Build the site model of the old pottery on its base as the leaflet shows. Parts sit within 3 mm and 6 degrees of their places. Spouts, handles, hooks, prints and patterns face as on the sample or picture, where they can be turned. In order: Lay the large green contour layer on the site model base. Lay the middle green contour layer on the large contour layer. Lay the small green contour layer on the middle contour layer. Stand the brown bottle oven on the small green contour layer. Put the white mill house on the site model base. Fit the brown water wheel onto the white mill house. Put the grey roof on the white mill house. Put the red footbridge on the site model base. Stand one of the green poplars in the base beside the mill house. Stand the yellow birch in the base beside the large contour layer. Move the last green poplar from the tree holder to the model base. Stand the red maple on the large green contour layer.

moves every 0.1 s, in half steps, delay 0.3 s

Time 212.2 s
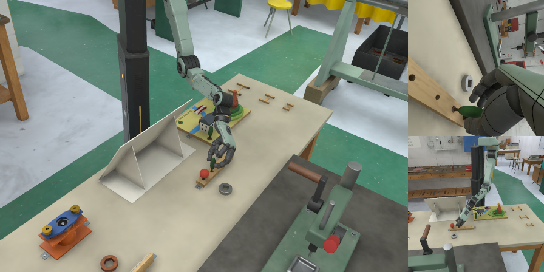C538 R530763540451577459564500423033t519531648i531582650m508583650r487548579e497718661

Rt500503500i500497500m500497500
Rt500504500i500496500m500496500
Rt500504500i500496500m500496500
Rt500503500i500496500m500496500
Rt500503500i500496500m500496500
Rt500503500i500496500m500496500
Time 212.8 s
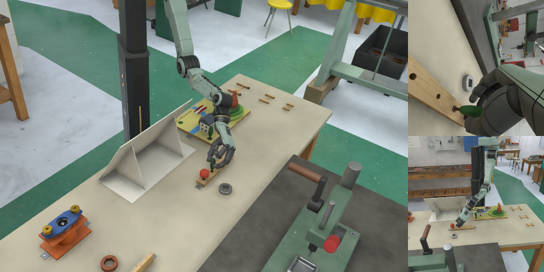C538 R530763540451577459564500423026t520534648i531579650m508579650r487549579e497718661

Rt500503500i500496500m500496500
Rt500503500i500496500m500496500
Rt500503500i500496500m500495500
Rt500499500i500501500m500495500
Rt500504499i499498499m500499499
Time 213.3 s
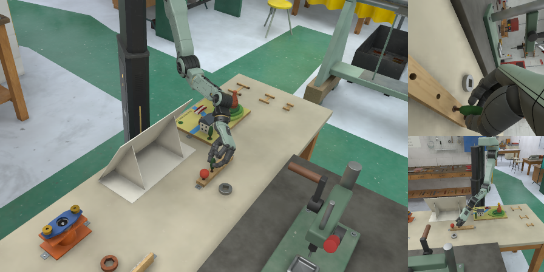C538 R530763540451577459564500423017t520537648i531573650m508573650r487549579e497718661

Rt501512496i499495498m500497497r500500497
Rt501516495i499493498m500496497r500500496
Rt501514496m500495498
Rt501512497m500494498r500500497
Ri499493498r500500497
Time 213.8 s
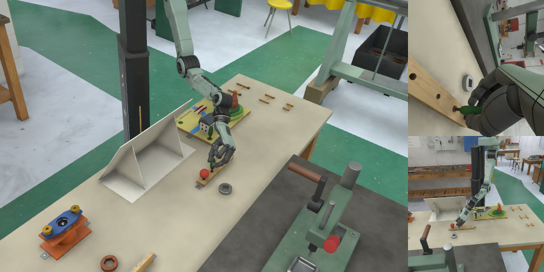C538 R530763540451577459564500423014t520539648i531572650m508572649r487549577e497718661

Rt501513497r500500497
Rt501514496r500501497
Rr500501497
R500492500t502515495m499493497r500501497
R500478500i498492497r500501497
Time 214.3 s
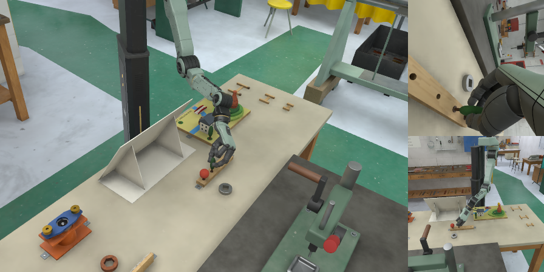C538 R530763540451577459564500423013t519539648i531572650m508571649r487549572e497718661

R498466505
R495460513500498500500t502515495r500501498
R488466532500496500500t502516495m500493497r500501499
R479478553502496499500t502517495i499491498m500492497
R471490574503494501500t502518494i499490497
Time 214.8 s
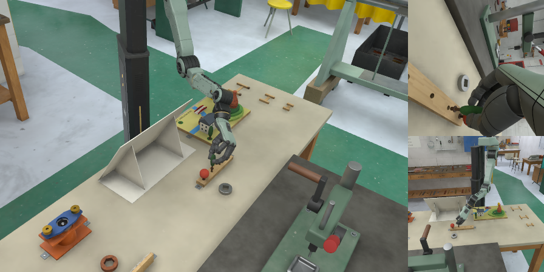C538 R530756541451577458565500424013t520539648i530572649m508571649r487551568e497719662

R465494590501490502500
R463496599501490502500m499492496
R461494600501490502500
R463496599499490503500
R461496600498488501500
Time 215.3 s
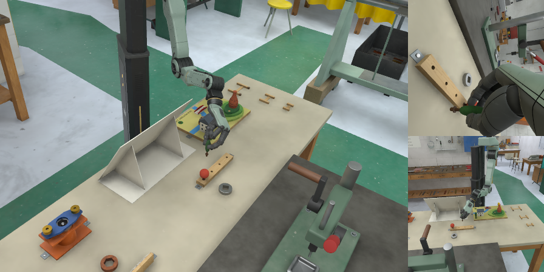C538 R522753562455577455570500429013t520540648i531571650m508571649r487551567e487730680

R458498599498486501500
R455498598499486503500
R454498599501484502500
R452500595501482502500
R449502594500480500500
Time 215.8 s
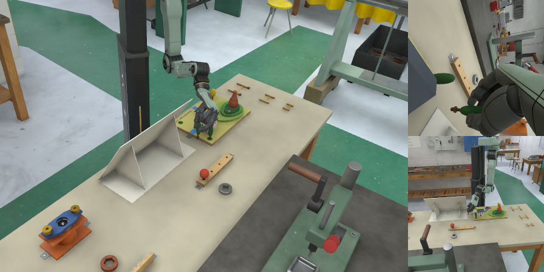C538 R512751589460575448579499439012t519540648i531571650m507571649r487551567e474737707

R448502595500480500500
R448502590503480501500
R450502585504478500500
R460512568506482499500
R472528547506488499500
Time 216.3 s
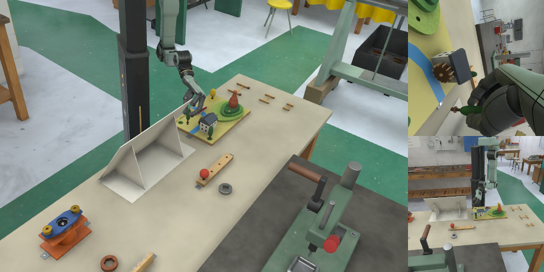C538 R499750614471575441589499455012t519540648i531571650m507571649r487551567e464734736

R483536527504492500500
R492534512
R497522503
R500508500
hold
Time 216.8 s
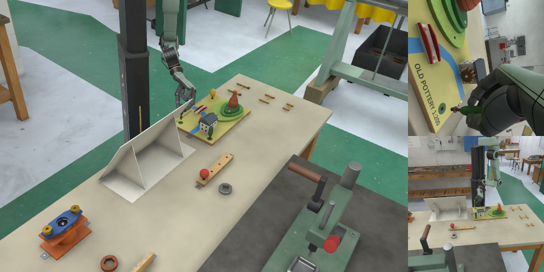C538 R492757626479577440594499465012t519540648i531571650m507571649r487551567e468730750

hold
hold
R499502498503500501500
R498504496505500502500
R498508496507500501500
R498510496508500499500
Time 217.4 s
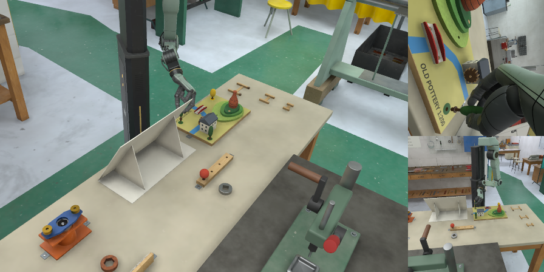C538 R492758626478578441594500465012t519540648i531571650m507571649r487551567e468730750

R499510498506500499500
R500510500
R500510500
R500510500
R500512500
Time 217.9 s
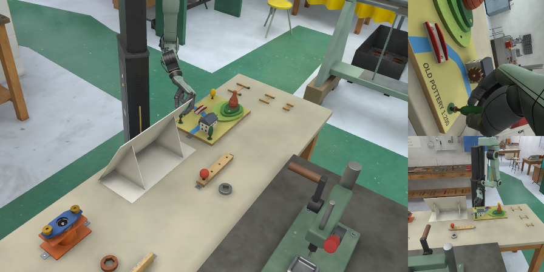C538 R492761625478581446594502465012t519540648i531571650m507571649r487551567e468732746

R500514500
R500512500t504518494m500493497
R500512500
R500510500
hold
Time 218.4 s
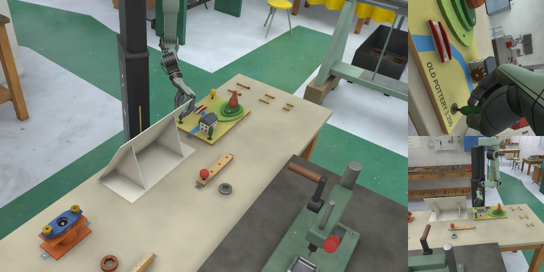C538 R492763625478581445594502465012t519540648i531571650m507571649r487551567e468731747

hold
R500500500500500500500
hold
hold
hold
R500500500
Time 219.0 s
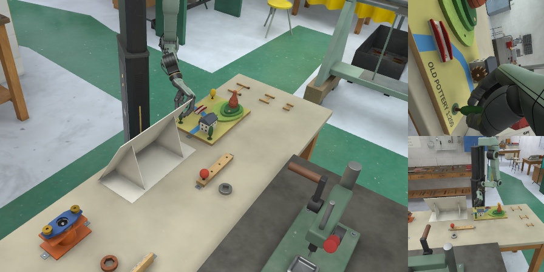C538 R492764625478581445594502465012t520540648i531571650m508571649r487551567e468731747

hold
Ri498490496
hold
Rt503516495i498491497m500494498
Rt501507498i499496499m500497499
Rt500499500i500500501m500500499
Ri500501500m500501500
hold
Rt500499500i500501499m500501500
Ri500502500m500502500
Rt500494500i500507500m500507500r500499502
Rt500491500i500510500m500510500r500498506
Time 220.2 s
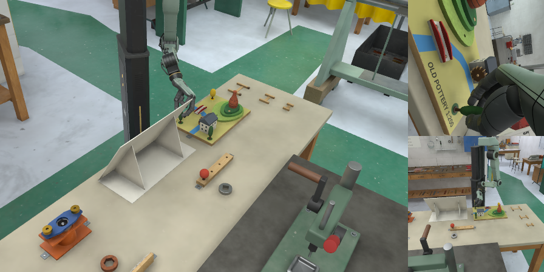C538 R492764625478581445594502465017t519537648i531573649m508573649r487551567e468731747

Rt500489500i500511500m500512500r500499506
Rt500489500i500511500m500511500r500499507
Ri499508500m500508500r500499506
Rr500499505
hold
hold
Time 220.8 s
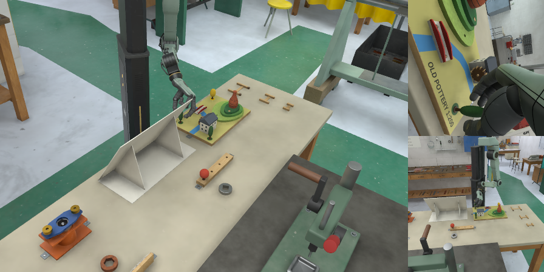C538 R492764625478581445594502465045t519524648i531588650m508588649r487549575e468731747

Rr500500501
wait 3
R502494504
R503484507
R506466508
R509450507500504500500
R514450487501510502500
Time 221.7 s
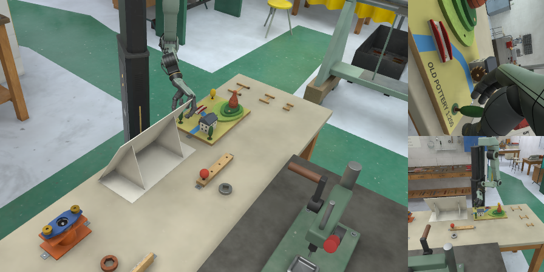C538 R492763626478581445594502465051t519521648i530591650m508591649r487548580e468731748

R521460458499516503500
R532472429496524502500
R544482411494530502500
R554490404494534502500
R561496404494536501500
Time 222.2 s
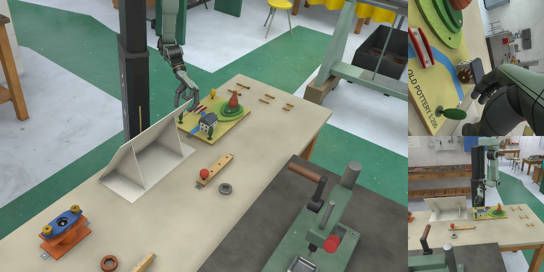C538 R496751621472580447590503457051t519521648i530591650m508591649r487548580e465735735

R558500403494534501500
R553502401496530500500
R547506399498524501500
R542508397498520501500
R534506393500518500500
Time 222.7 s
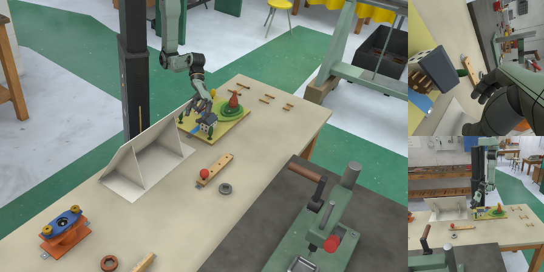C538 R510749595454577456571502430051t519521648i530591650m508591649r487548580e476736705

R530506393500514500500
R525508393500512500500
R522508395501512497500
R520506402499510498500
R519506409497510499500
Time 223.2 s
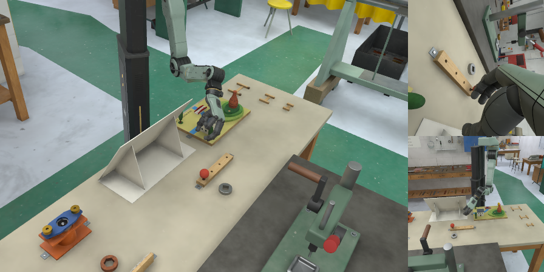C538 R520751566446577465557503418051t519521648i530591650m508591649r487548580e491728677

R517506414497510499500
R515504419497510499500
R510504428497510499500
R507504447497506499500
R503502468497502499500
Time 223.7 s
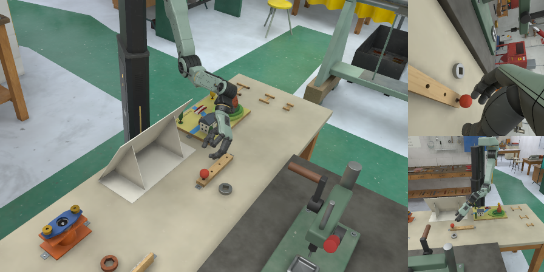C538 R526752541442577472546502411051t519521648i530591650m508591649r487548580e502713655

R500502485
R498502494499500498500
hold
R500502500500500500500
hold
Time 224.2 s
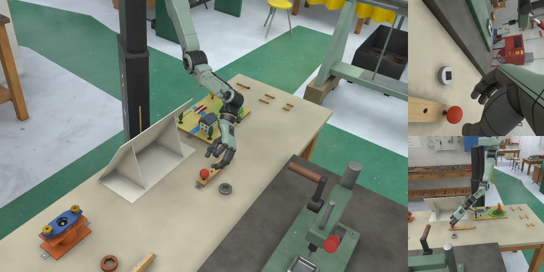C538 R528752530441576473542500409051t519521648i530591650m508591649r487548580e505705648

R500500500
R498502501
R498510501
R497522499
R492538497
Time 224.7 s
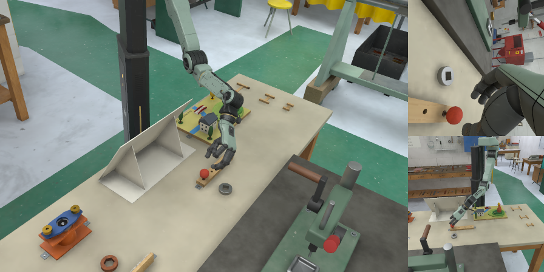C538 R528753530442577473542500409051t519521648i530591650m508591649r487548580e505705648

R489548496
R482546495
R478536490
R481528491
R486518493
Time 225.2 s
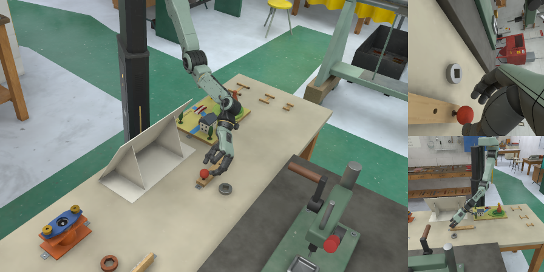C538 R525763529441576473542501409051t519521648i530591650m508591649r487548580e504704647

R492508497
hold
hold
Rt500501500i500499500m500499500
Rt500505500i500496500m500496500
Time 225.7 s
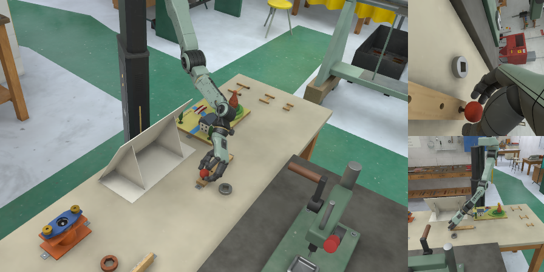C538 R522767528442577473542500409051t519521648i530591650m508591649r487548580e503703645

Rt500508500i500492500m500492500
Rt500510500i500490500m500490500
Rt500510500i500489500m500489500
Rt500509500i500489500m500489500
Rt500502500i500501500m500500499
Rt501511497i499499499m500499498r500500497
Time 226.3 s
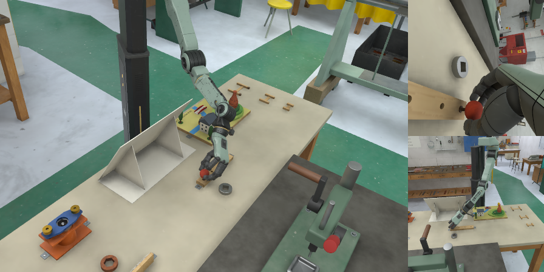C538 R522767528442577473542500409032t519530649i531581650m508581650r487548580e503703645

Rt502519495i499496498m500495497r500500496
Rt502519495i499492498m500492497
Rt502519495i499489497m500488497r500500497
Rr500500497
Rr500500497
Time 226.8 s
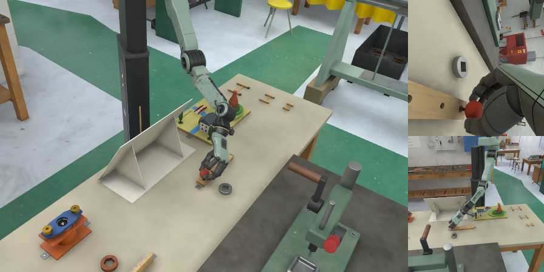C538 R522767528441577473542501409030t519532648i531581650m508581649r487549576e503703645

Rt502520495r500500497
Rr500501497
R500498500
R500488500r500501497
R501474502
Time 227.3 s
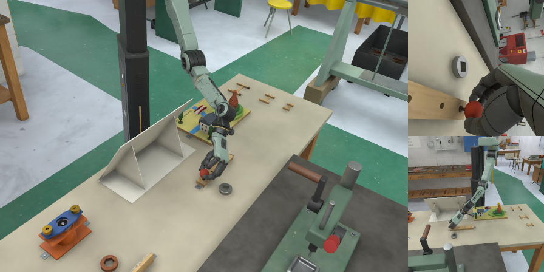C538 R522767528441577473542500409029t520531649i531580650m508580650r487549571e503703645

R504460509498496501500
R507454521498492501500r500502499
R510466539501486502500
R516478552501480502500
R520486566499474503500
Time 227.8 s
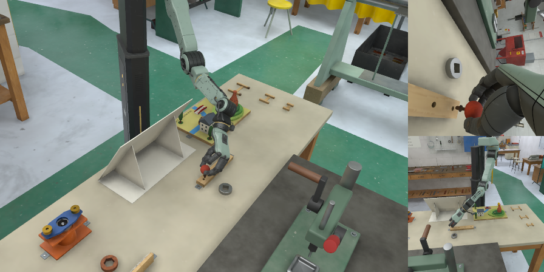C538 R523759530442576471545500411029t520531649i531580650m508580650r487550568e502708649

R523486573499470503500
R524486579501468502500
R524484585501466502500
R527484591500466500500
R527484593500464500500
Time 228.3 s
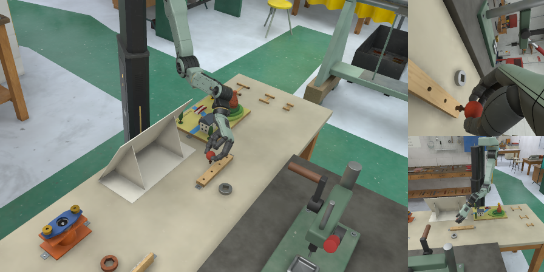C538 R529754547451575457566500425029t520531649i531580650m508580650r487552568e495723667

R525484592500464500500
R525484592502464499500
R524486594503464501500
R522488595503464501500
R518490597503466501500
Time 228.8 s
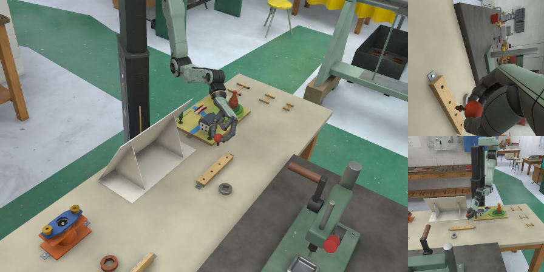C538 R537749572468575442588499452029t520531649i531580650m508580650r487552568e486732686

R517490599503466501500
R515492600503464501500
R512494602503464501500
R507496602503464501500
R505500601504464500500
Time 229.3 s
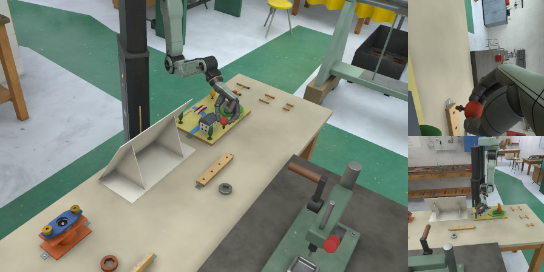C538 R543745598489575435599501484029t520531649i531580650m508580650r487552568e478736703

R497508597504464500500
R487514595503464501500
R476522591503464501500
R467530584503464501500
R467538569501470502500
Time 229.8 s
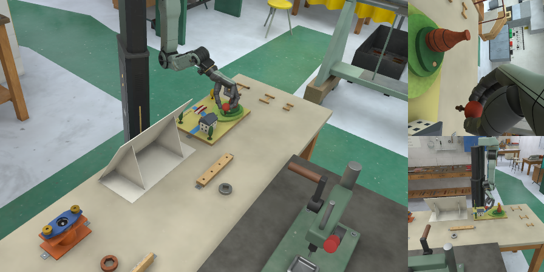C538 R543746626511576435598501518029t520531649i531580650m508580650r487552568e468737719

R474548551501478502500
R485550531503488501500
R494540511502494499500
R499526503
hold
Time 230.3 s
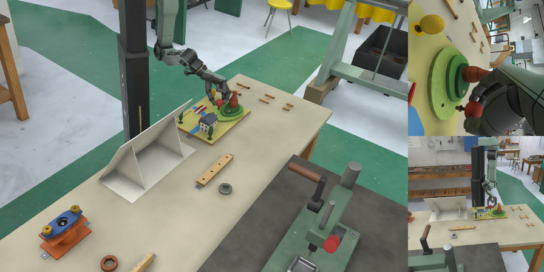C538 R537756642525576440591502541029t520531649i531580650m508580650r487552568e461734734

hold
hold
R500502500
R499506498498500501500
R499510498496500502500
R499510498494500502500t500520494m500490496r499500499
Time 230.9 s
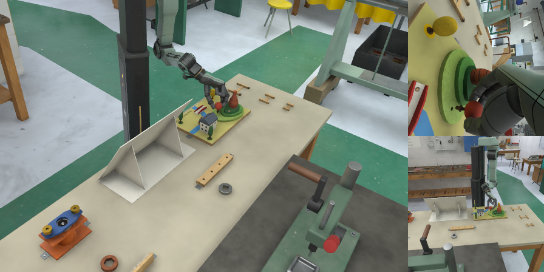C538 R537759643526576440591502542029t520531649i531580650m508580650r487552568e460734736

R499510498
R500510500
R500510500
R500510500
R500510500
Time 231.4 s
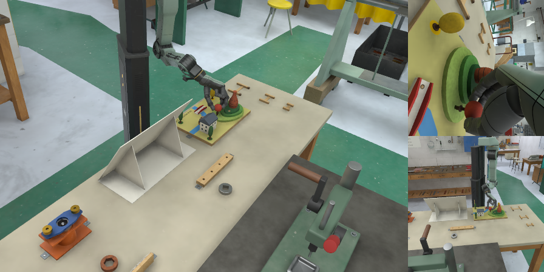C538 R537762642525574438591504542029t520531648i531580650m508580650r486552567e460734737

R500510500
R500510500
R500510500
R500508500
hold
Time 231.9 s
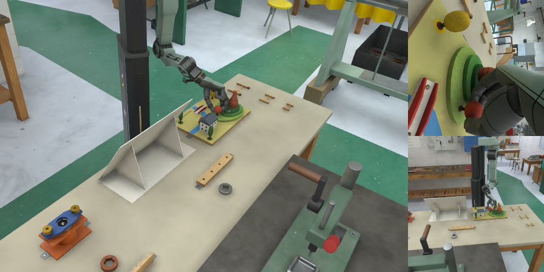C538 R537765642525574438591504542029t520531648i531579650m508580650r486552567e459734737

hold
R502500499500500500500
hold
hold
hold
R500500500
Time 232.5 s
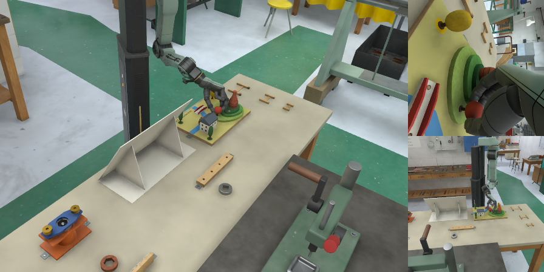C538 R537765642526574438591504542029t519531648i531579649m508580649r486552567e459734737

hold
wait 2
Rt502515497i499494499m500493498
Rt500504499i500498499m500498499
Rt500499500i500501500m500501500
hold
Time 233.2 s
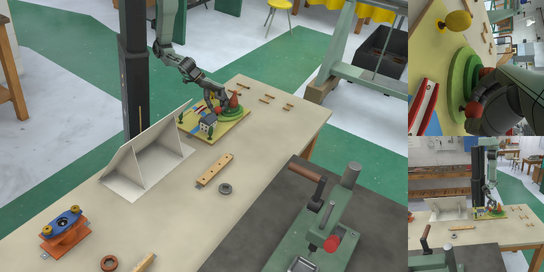C538 R537765642526574438591504542029t519531648i531579650m508580649r486552567e459734737

Ri500501500m500501500
Rt500499500i500501500m500501500
Rt500497500i500503500m500503500
Rt500493500i500509500m500508500r500498504
Rt500490500i499514500m500510500r500499506
Rt500490500i499518500m500510500r500499507
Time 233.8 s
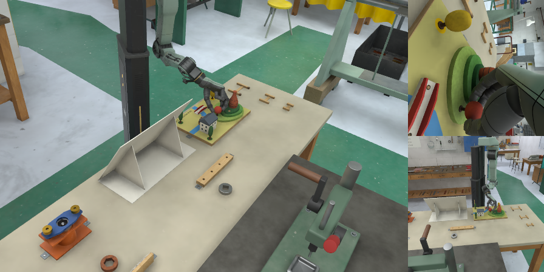C538 R537765642526574438591504542034t519528649i531581650m508582650r486552567e459734737

Rt500494500i499515500r501499507
Ri500513500r501499506
Ri500513500m500501500r500499504
Ri500513500r500499502
hold
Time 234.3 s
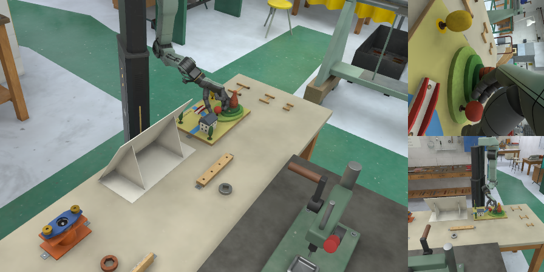C538 R536765642525574438591504542058t519517649i530592649m508595650r486549576e459734737

Ri501514500r500500501
hold
Ri501515500
R505498502i501515501
R504492505
R502482510i502515500
R499468513
R499450513i501510500
